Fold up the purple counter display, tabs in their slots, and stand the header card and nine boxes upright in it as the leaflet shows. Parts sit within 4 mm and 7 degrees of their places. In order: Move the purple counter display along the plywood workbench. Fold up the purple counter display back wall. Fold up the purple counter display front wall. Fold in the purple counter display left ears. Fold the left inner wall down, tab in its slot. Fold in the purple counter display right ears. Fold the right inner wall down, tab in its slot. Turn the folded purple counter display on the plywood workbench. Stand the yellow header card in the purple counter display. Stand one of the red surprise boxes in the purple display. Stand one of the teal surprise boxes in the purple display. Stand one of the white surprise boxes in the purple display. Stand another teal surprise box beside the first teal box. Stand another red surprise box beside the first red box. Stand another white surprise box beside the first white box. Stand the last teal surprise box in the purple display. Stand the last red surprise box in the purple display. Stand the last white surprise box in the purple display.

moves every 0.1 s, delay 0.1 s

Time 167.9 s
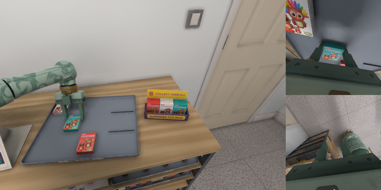C541 R615607289500600500509500400039e633551219 L423625352503591458600500507058e393559310 E522541

hold
L500500500500500500496
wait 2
L500487499
L502476499
L515471499501501503500
L532474497501502505500
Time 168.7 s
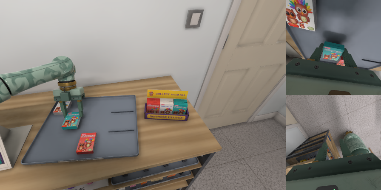C541 R615607289500600500509500400039e633551219 L424619352502591458600500507058e392557309 E522541

L548479497502504506500
L557484496504504506500
L563488496506504504500
L563490495507503501500
L562491495510503499500
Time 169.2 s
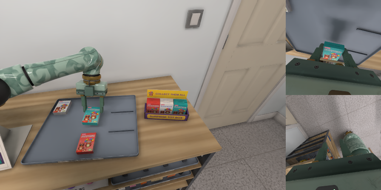C541 R615607289500600500509500400039e633551219 L452610350491594466599510500058e402555318 E522541

L563491496513502499500
L564492497518501499500e532504514
L564493497523501500500e535505513
L563493498528502501500e542502513
L563492499532502502500e550498513
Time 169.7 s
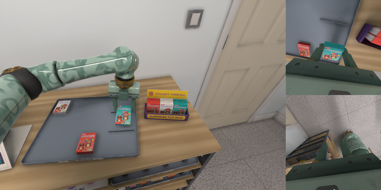C541 R615607289500600500509500400039e633551219 L485606348490599497599510500058e419555326 E522541

L564491499535503502500e557497511
L565490499535505502500e562497506
L566489499533507499500e562500500
L564490498530508495500e556504495
L558492496524507493500e547509492
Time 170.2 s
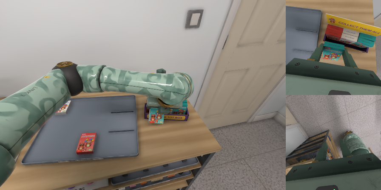C541 R615607289500600500509500400039e633551219 L519601347491583555599512499058e449554330 E522541

L552493496518506492500
L541495497512505493500
L529496498507504494500
L515498499
L505499500501501499500
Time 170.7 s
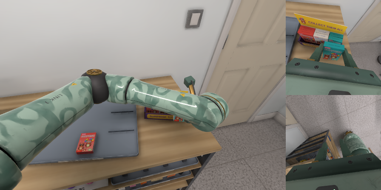C541 R615607289500600500509500400039e633551219 L542598345505568574600501492058e468557326 E522541

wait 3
L499500500
hold
L499500500
L499500500
L499500500
hold
hold
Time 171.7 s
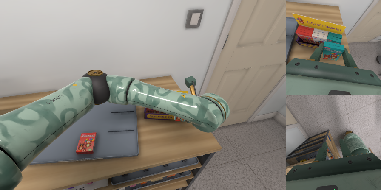C541 R615607289500600500509500400039e633551219 L542598346506567574600500492058e469558326 E522541

L500499511509500499500
L500500523518500498500
L499502527522500498500
L499504524521500499500
L500512514513500499500e504506497
